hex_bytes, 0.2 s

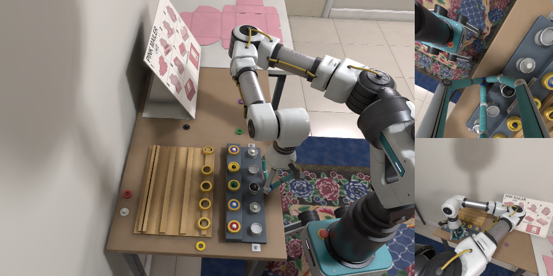R 213 894 517, 0 100 0, -100 0 3, 13, tips 0 -10 198, 12 6 198, -13 6 198. Camera 907, 1 79 62, 100 -2 0

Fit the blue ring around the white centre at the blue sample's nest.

80280A784800800800FFF80081A7EE7D97ED7E78267ED7E7
